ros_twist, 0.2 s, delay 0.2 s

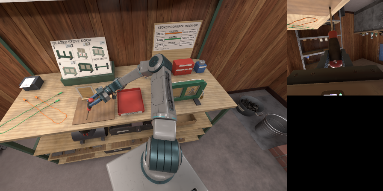R 557 204 161, -15 97 -20, -99 -16 0, 33. Base. Head -28 50. Camera -9 113 777, 57 -30 -77, -47 -88 0

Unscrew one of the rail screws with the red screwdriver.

twist: {linear: {x: -0.002, y: 0.002, z: 0.003}, angular: {x: -0.98, y: -0.12, z: 0.00}}
gripper: {position: 0.023}
cmd_vel: {linear: {x: 0.000, y: 0.000}, angular: {z: 0.00}}
head: {pan: 0.00, tilt: 0.00}
